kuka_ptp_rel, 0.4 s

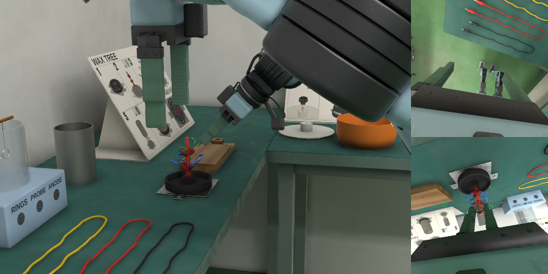R joints 141 62 -105 139 52 -77 -92, 504 -245 118, 70 -2 -71, 6 100 4, 20. L joints 161 48 -95 100 119 -108 55, 459 259 292, 0 0 -100, 0 -100 0, 110. Torso joints 310. Base. Camera 309 859 416, 17 -95 -26, -98 -17 -2

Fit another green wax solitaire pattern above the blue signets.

R: PTP_REL {A1 -0.96, A2 0.94, A3 -0.22, A4 -1.23, A5 -0.49, A6 2.59, A7 -1.37}
R: GRIP(16.9)
